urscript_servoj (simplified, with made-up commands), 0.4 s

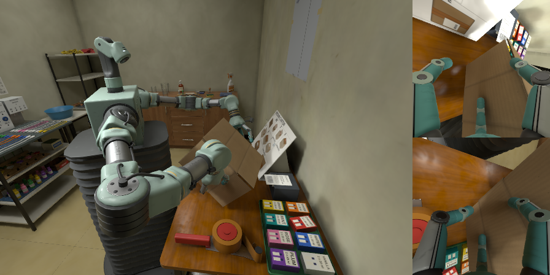R joints 51 85 -59 126 -94 76 145, 337 -304 170, 3 52 -85, 68 61 40, 81, tips 0 -25 147, 52 32 146, -51 32 147. L joints 75 14 -70 70 -112 83 -39, 599 -59 184, 3 -60 -80, 43 -72 55, 114, tips 0 65 147, 57 -33 147, -54 -33 147. Torso joints 349. Base. Camera 182 -881 662, 23 87 -44, 96 -27 -3
right: servoj([0.8877, 1.4904, -1.0254, 2.1943, -1.6413, 1.3315, 2.5352])
right: rq_move(109)
right: set_thumb([0.000, -0.025, 0.147])
right: set_index([0.052, 0.032, 0.146])
right: set_middle([-0.051, 0.032, 0.147])
left: servoj([1.3060, 0.2507, -1.2152, 1.2158, -1.9500, 1.4455, -0.6798])
left: rq_move(51)
left: set_thumb([0.000, 0.065, 0.147])
left: set_index([0.057, -0.033, 0.147])
left: set_middle([-0.054, -0.033, 0.147])
set_torso([0.349])
set_base([0.000, 0.000, 0.0000])

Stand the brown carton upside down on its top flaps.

right: servoj([0.7505, 1.5220, -1.0728, 2.1300, -1.1735, 1.1685, 2.5710])
right: rq_move(96)
right: set_index([0.054, 0.038, 0.146])
right: set_middle([-0.053, 0.041, 0.146])
left: servoj([1.2788, 0.1936, -1.1606, 1.1348, -1.8709, 1.3507, -0.9724])
left: rq_move(33)
left: set_thumb([0.000, 0.066, 0.147])
left: set_index([0.057, -0.033, 0.146])
left: set_middle([-0.073, -0.029, 0.144])
set_base([0.000, 0.000, -0.0003])
